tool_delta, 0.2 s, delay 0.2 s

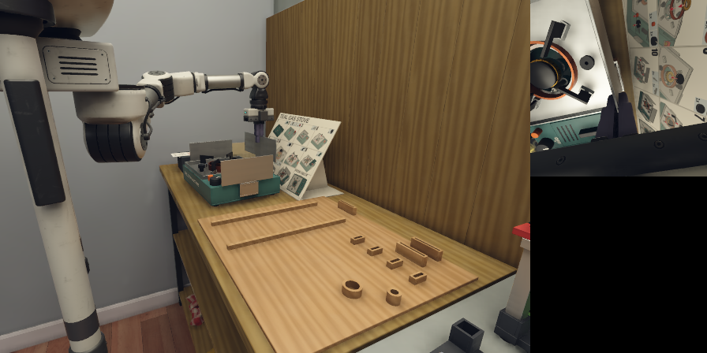R -23 190 1132, 0 100 -1, 87 0 49, 2. Base. Camera 1217, 0 29 96, 100 -1 0

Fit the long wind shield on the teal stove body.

R500500505500500500498 B500500500
